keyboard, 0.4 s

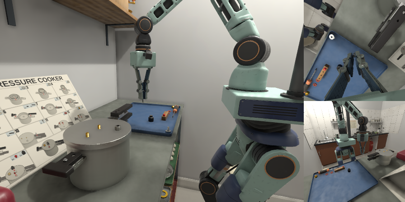R -38 136 693, 0 100 0, -83 0 -56, 8. Base. Camera 1124, 0 23 97, 100 -2 0

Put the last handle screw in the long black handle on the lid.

> a48 r23 s86 q28 x2
